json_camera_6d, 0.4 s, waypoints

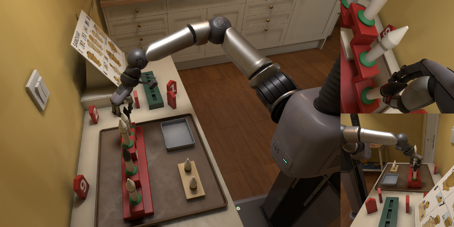R -163 0 786, 7 71 70, -78 48 -40, 15, tips 11 23 104, 21 52 105, 5 50 105, -8 34 48. Base. Camera 666, -6 -73 -68
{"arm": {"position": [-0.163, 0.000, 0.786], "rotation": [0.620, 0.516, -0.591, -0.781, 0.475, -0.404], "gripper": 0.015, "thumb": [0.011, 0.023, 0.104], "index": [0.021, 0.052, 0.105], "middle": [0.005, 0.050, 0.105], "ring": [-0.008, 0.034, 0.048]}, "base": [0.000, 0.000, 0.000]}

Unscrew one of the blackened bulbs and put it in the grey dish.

{"arm": {"position": [-0.164, -0.002, 0.789], "rotation": [0.998, -0.063, -0.022, 0.027, 0.686, -0.727], "gripper": 0.000, "thumb": [0.014, 0.036, 0.100], "index": [0.019, 0.043, 0.102], "middle": [0.004, 0.045, 0.102], "ring": [-0.008, 0.035, 0.047]}, "base": [0.000, 0.000, 0.000]}
